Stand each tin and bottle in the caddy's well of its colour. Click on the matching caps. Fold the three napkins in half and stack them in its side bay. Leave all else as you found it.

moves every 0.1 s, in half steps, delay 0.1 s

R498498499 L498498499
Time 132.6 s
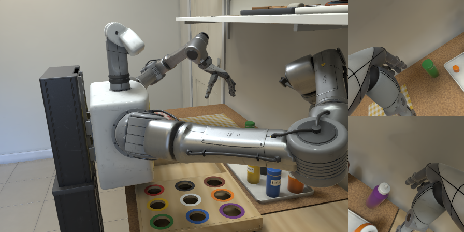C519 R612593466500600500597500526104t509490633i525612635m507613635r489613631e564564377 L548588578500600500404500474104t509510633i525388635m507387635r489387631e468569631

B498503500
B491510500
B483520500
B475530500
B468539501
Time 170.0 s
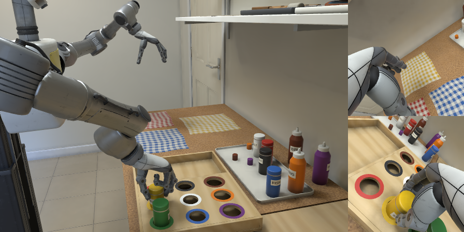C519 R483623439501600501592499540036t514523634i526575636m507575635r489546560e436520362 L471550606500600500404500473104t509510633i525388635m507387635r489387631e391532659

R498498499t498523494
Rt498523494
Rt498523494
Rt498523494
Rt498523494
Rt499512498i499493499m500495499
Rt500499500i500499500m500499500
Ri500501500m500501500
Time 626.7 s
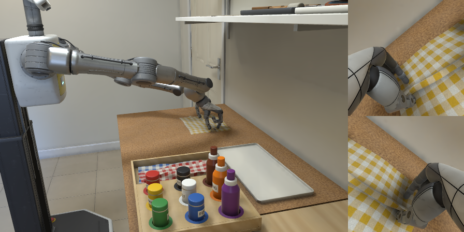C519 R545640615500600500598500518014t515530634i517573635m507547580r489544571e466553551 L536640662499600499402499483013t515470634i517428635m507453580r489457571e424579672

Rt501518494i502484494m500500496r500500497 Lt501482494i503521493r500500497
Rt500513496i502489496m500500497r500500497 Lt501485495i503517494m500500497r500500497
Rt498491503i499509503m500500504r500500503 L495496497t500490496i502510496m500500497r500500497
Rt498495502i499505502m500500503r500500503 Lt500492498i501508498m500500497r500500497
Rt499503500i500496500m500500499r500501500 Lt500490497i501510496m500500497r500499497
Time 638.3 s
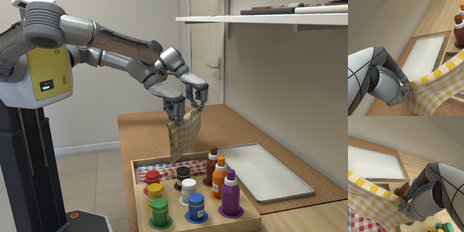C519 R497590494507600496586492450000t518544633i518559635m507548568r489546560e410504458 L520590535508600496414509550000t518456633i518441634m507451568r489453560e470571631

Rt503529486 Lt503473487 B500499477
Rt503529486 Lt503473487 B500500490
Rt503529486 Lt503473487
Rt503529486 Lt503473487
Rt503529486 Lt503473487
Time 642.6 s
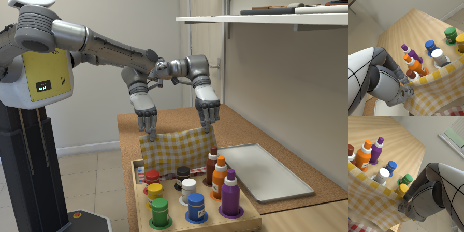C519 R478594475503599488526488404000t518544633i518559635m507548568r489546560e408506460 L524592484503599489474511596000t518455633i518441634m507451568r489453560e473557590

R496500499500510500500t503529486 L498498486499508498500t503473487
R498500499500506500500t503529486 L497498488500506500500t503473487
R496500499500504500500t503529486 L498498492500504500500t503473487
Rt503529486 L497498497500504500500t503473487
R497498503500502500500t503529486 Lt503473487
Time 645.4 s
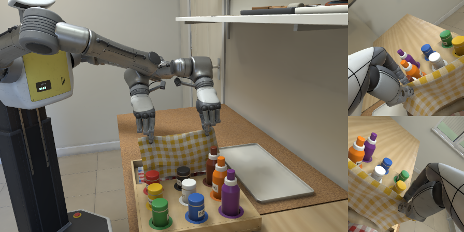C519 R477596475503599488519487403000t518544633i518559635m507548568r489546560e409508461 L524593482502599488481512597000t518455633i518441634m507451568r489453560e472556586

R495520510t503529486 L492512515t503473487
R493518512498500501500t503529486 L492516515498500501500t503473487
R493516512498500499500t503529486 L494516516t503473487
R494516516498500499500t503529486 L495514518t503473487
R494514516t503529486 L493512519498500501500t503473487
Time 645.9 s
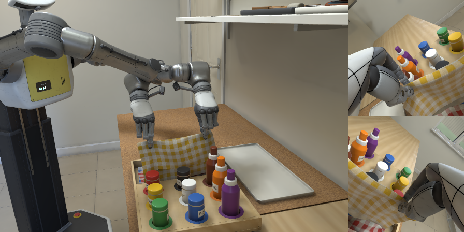C519 R476601478503599486519486403000t518544633i518559635m507548568r489546560e411511463 L523598485503599486481514597000t518455633i518441634m507451568r489453560e473561592

R494514516t503529486 L492512517t503473487
R494514514498500501500t503529486 L494514516t503473487e500508513
R495516512t503529486 L496516516498500499500t503473487e502506514
R496516507t503529486 L495514512t503473487e500510506
R499516502498500499500t503529486 L495514504t503473487
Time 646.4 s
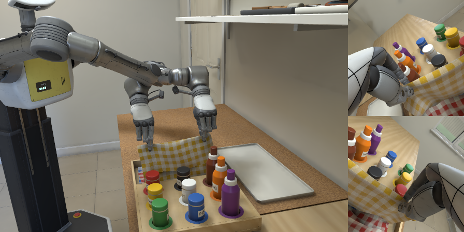C519 R475605481503599485519485403000t518544633i518559635m507548568r489546560e414514466 L522602489503599485481515597000t518455633i518441634m507451568r489453560e474565598

R499518496t503529486 L498516499t503473487
R498518492t503529486 L498516494t503473487
R498516492t503529486 L498516494498500499500t503473487
R498512494t503529486 L496512495t503473487
R499508496498500499500t503529486 L497508497t503473487
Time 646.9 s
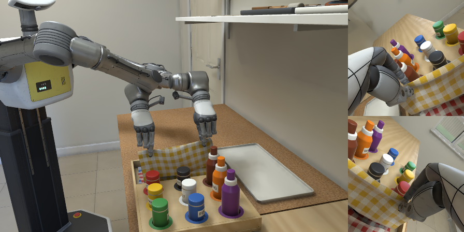C519 R476610480503599484519483403000t518544633i518559635m507548568r489546560e415517466 L522607489503599484481517597000t518455633i518441634m507451568r489453560e472567597

R499504496t503529486 Lt503473487
Rt503529486 L498500501t503473487
Rt503529486 Lt503473487
Rt503529486 Lt503473487
Rt503529486 Lt503473487
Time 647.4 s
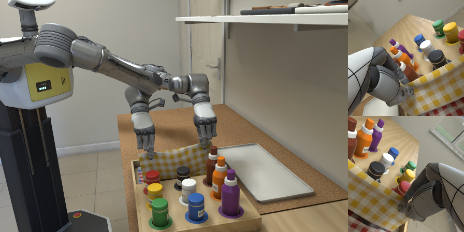C519 R476612479504598483519482403000t518544633i518559635m507548568r489546560e415518466 L522608488504599483481517597000t518455633i518441634m507451568r489453560e472568597

Rt503529486 Lt503473487
Rt503529486 Lt503473487
Rt503529486 Lt503473487
Rt503529486 Lt503473487
Rt503529486 Lt503473487
Rt503529486 Lt503473487
Rt503529486 Lt503473487
Rt503529486 Lt503473487
Rt503529486 Lt503473487
Rt503529486 Lt503473487
Rt503529486 Lt503473487
Rt503529486 Lt503473487
Rt503529486 Lt503473487
Rt503529486 Lt503473487
Rt503529486 Lt503473487
Rt503529486 Lt503473487
Rt503529486 Lt503473487
Rt503529486 Lt503473487
Rt503529486 Lt503473487
Rt503529486 Lt503473487
Rt503529486 Lt503473487
Rt503529486 Lt503473487
Rt503529486 Lt503473487
Rt503529486 Lt503473487
Rt503529486 Lt503473487
Rt503529486 Lt503473487
Rt503529486 Lt503473487
Rt503529486 Lt503473487
Rt503529486 Lt503473487
Rt503529486 Lt503473487
Rt503529486 Lt503473487
Rt503529486 Lt503473487
Rt503529486 Lt503473487
Rt503529486 Lt503473487
Rt503529486 Lt503473487
Rt503529486 Lt503473487
Rt503529486 Lt503473487
Rt503529486 Lt503473487
Rt503529486 Lt503473487
Rt503529486 Lt503473487
Rt503529486 Lt503473487
Rt503529486 Lt503473487
Rt503529486 Lt503473487
Rt503529486 Lt503473487
Rt503529486 Lt503473487
Rt503529486 Lt503473487
Rt503529486 Lt503473487
Rt503529486 Lt503473487
Rt503529486 Lt503473487
Rt503529486 Lt503473487
Rt503529486 Lt503473487
Rt503529486 Lt503473487
Rt503529486 Lt503473487
Rt503529486 Lt503473487
Rt503529486 Lt503473487
Rt503529486 Lt503473487
Rt503529486 Lt503473487
Rt503529486 Lt503473487
Rt503529486 Lt503473487
Rt503529486 Lt503473487
Rt503529486 Lt503473487
Rt503529486 Lt503473487
Rt503529486 Lt503473487
Rt503529486 Lt503473487
Rt503529486 Lt503473487
Rt503529486 Lt503473487
Rt503529486 Lt503473487
Rt503529486 L498498499t503473487
R499498496t503529486 L499500496498500501500t503473487
R500500492498500501500t503529486 L498500492t503473487
R500502487496500499500t503529486 L497502488496500499500t503473487
R500502485t503529486 L498504486t503473487
R500504487498500499500t503529486 L499506490498500499500t503473487
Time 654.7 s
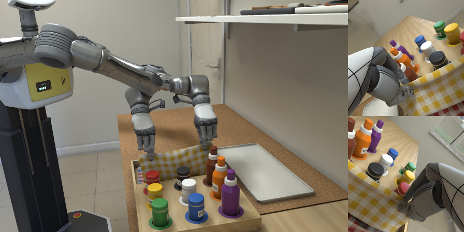C519 R476612477504598481519480404000t518544633i518559635m507548568r489546560e415518466 L522609486504598481481519596000t518455633i518441634m507451568r489453560e472569595

R500506492498500499500t503529486 L500508492498500499500t503473487
R497508497t503529486 L497510497t503473487
R498508501t503529486 L496510501t503473487
R499508502t503529486 L497508503t503473487
R497506503t503529486 L497506503t503473487
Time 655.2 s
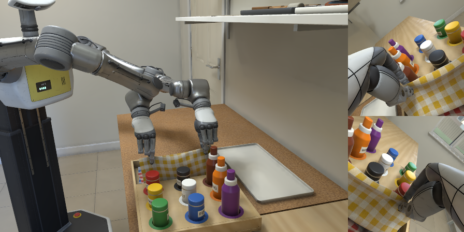C519 R477615476504598480519479404000t518544633i518559635m507548568r489546560e415520466 L523612485504598480481521596000t518455633i518441634m507451568r489453560e470570593

R496502501t503529486 Lt503473487
Rt503529486 Lt503473487
Rt503529486 Lt503473487
Rt503529486 Lt503473487
Rt503529486 Lt503473487
Rt503529486 Lt503473487
Rt503529486 Lt503473487
Rt503529486 Lt503473487
Rt503529486 Lt503473487
Rt503529486 Lt503473487
Rt503529486 Lt503473487
Rt503529486 Lt503473487
Rt503529486 Lt503473487
R499500502t503529486 L497500503t503473487
R497502505t503529486 L495502506t503473487
R496506507498500501500t503529486 L495506510498500499500t503473487
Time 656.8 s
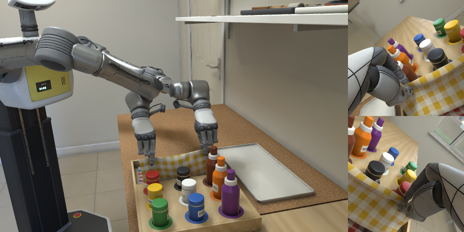C519 R477615476504598480519479404000t518544633i518559635m507548568r489546560e416520467 L523613485504598480481521596000t518455633i518441634m507451568r489453560e470571594

R495510510t503529486 L496508514t503473487
R496512514498500499500t503529486 L495510518t503473487
R494512516t503529486 L494512521498500501500t503473487
R495514518t503529486 L494514521t503473487
R495514518498500501500t503529486 L493514519t503473487
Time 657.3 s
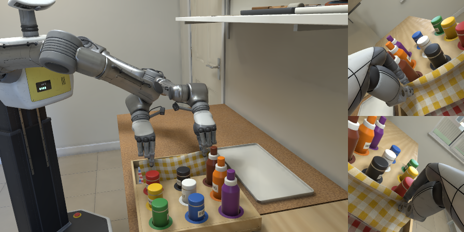C519 R476619479505597478519478404000t518544633i518559635m507548568r489546560e417523469 L522616489504597478481522596000t518455633i518441634m507451568r489453560e470574598

R494514516t503529486 L493516519498502501500t503473487
R493514519498500499500t503529486 L493516519t503473487
R493514519t503529486 L493516519498500499500t503473487
R494514516t503529486 L493516519t503473487
R494514516t503529486 L493514519t503473487
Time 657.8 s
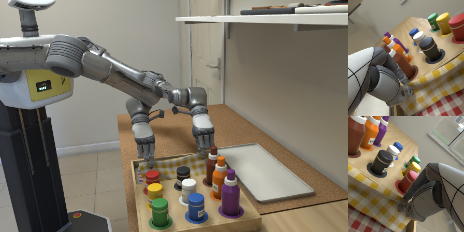C519 R475623484505597477519476405000t518544633i518559635m507548568r489546560e419526473 L521621494505597476481524595000t518455633i518441634m507451568r489453560e469578604

R495514518498500501500t503529486 L495516518t503473487
R495514518498500499500t503529486 L495518518498500501500t503473487
R495514518498500499500t503529486 L494516516t503473487
R493514519t503529486 L492516517498500499500t503473487
R493512519498500499500t503529486 L492516517t503473487
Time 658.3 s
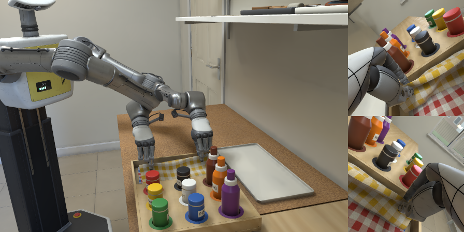C519 R474627489505597475519475405000t518544633i518559635m507548568r489546560e421530477 L520625498505597475481525595000t518455633i518441634m507451568r489453560e468581609

R494512516t503529486 L492516517498500499500t503473487
R494510514498500501500t503529486 L494512516t503473487
R494508514498500501500t503529486 L495508512498500501500t503473487
R495504512t503529486 L497506509498500501500t503473487
R497502505t503529486 L495504506t503473487
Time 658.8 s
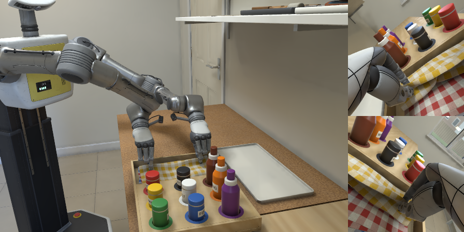C519 R473630493505596473519473406000t518544633i518559635m507548568r489546560e423533481 L519629502505596473481527594000t518455633i518441634m507451568r489453560e467585613

R496500501t503529486 Lt503473487
Rt503529486 Lt503473487
Rt503529486 Lt503473487
Rt503529486 Lt503473487
Rt503529486 Lt503473487
Rt503529486 Lt503473487
R498498499t503529486 L497498497t503473487
Rt503529486 Lt503473487
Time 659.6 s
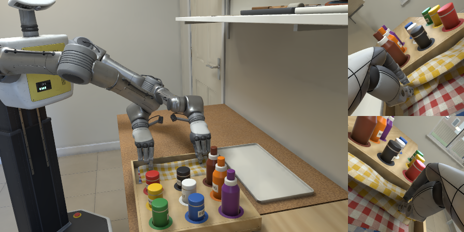C519 R473631493505596473519473406000t518544633i518559635m507548568r489546560e423533481 L519630503505596473481527594000t518455633i518441634m507451568r489453560e466585614

Rt503529486 Lt503473487
R498498499t503529486 Lt503473487
Rt503529486 Lt503473487
Rt503529486 Lt503473487
Rt503529486 Lt503473487
Rt503529486 Lt503473487
Rt503529486 Lt503473487
Rt503529486 Lt503473487
Rt503529486 Lt503473487
Rt503529486 Lt503473487
Rt503529486 Lt503473487
Rt503529486 Lt503473487
Rt503529486 Lt503473487
Rt503529486 Lt503473487
Rt503529486 Lt503473487
Rt503529486 Lt503473487
Rt503529486 Lt503473487
Rt503529486 Lt503473487
Rt503529486 Lt503473487
Rt503529486 Lt503473487
Rt503528487 Lt503474488i505526487
Rt502520491i504480491m500500502r500499503 Lt501482493i503519492m500500502r500501503
Rt500505498i501494498m500499508r500499506 Lt500497499i501505499m499502508r500501505
Rt499495501i500503501m500499507r500497510 Lt499507501i500496501m499501508r500504508
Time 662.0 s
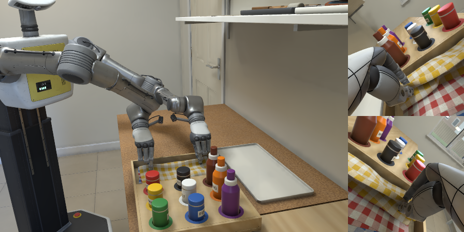C519 R473631493505596473519473406000t518544633i518559635m507548568r489546561e423533481 L519630502505596473481527594000t518456633i518441634m507451568r489453561e466585614

Rt499494501i499505501 Lt499508501i499494501r500503508
Rt499493501m499500502 Lt499508501i499493501m500500502r500501505
Rt499496500m499500502 Lt499504501i499496501m500500502r500500503
Rt500497500i500503500m500500502 L496498501m500500502
R496498501t500499500i500502500m500500502 Lt500502500i500498500m500500502
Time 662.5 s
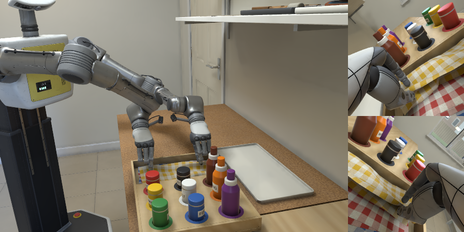C519 R473631493505596473519473406002t516537634i517563636m507547576r489543571e423533481 L519630502505596473481527594004t516464634i517435636m507453577r489457571e466585614

R497496505t499497500i499504500m500500502 L495496506i500498500m500500502
R496496507t500498500i500502500m500500502 L496496507t500501500i500499500m500500502
R495496510t500498500i500503500m500500502 L495496510t500501500i499498500
R495496512t500499500i500502500 L493496512
R494494516 L494496514
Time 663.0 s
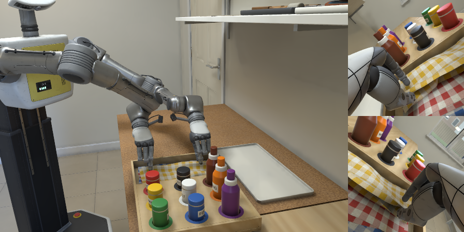C519 R473630495505596473519473406007t516534634i517567635m507547580r489543571e423533482 L519630504505596473481527594007t516466634i517433636m507453580r489457571e466586615

R493494519 L493494519
R493494519 L494494521
R495494518 L494494521
R493492519 L493494519
R493492519 L493492519
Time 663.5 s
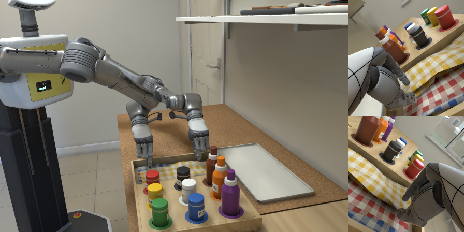C519 R472629499505596473519473406008t516534634i517568635m507547580r489543571e424533485 L518629509505596473481527594008t516467634i516432636m507452580r489457571e466586621

R493490519 L493490519
R493490519t500499500 L493490519t500501500
R495486518 L493486519
R496482516t499498500i499502500 L494482516t500501500i500498500e506488515
R496476514i499503500 L494476514t500502500i500497500
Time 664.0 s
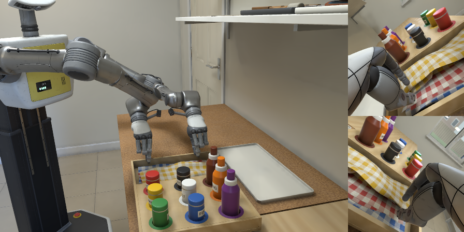C519 R471627505505596473519473406009t516533634i517568635m507547580r489543571e425532488 L517627514505596473481527594009t516467634i516432636m507452580r489457571e466586626

R493474512t500498500 L495472512t500501500i500498500
R493468512t499496500i500504500 L495468510t499504500i499496500
R495464510t500498500i500502500 L495464510t500501500i500498500
R497462509t499496500i500505500 L495462510t500504500i500495500
R497462509t500499500i500502500 L495460510t500501500i500499500
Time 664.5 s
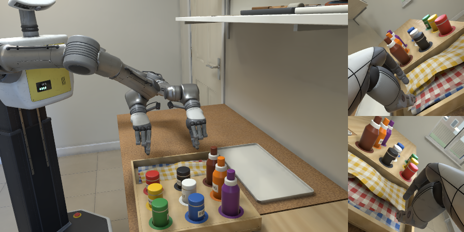C519 R470620508505596473519473406014t515529634i516572635m507547581r489543571e425527489 L516620517505596473481527594014t515471634i516429636m507452580r489457571e467583631

R496462507t499495500i500505500 L496462507t499504500i499496500
R495466506t500498500i500501500 L495464506t500501500i500499500
R495470504t499495500i499504500 L495470504t499504500i500496500
R495474504t500498500i500501500e501480510 L497474505t500501500i500499500
R497482503t499496500i500505500e501482512 L497480503t499504500i499496500
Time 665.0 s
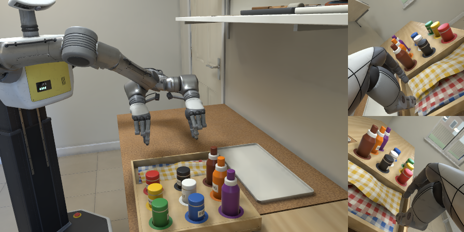C519 R470611510505596473519473406021t514525634i516576635m507547581r489543571e425521489 L516611519505596473481527594019t515474634i517425636m507452580r489457571e469579634

R499488502t499495500i500505500 L497486503t499506500i500494500
Lt499506500i500494500
R496496499
hold
R498498499
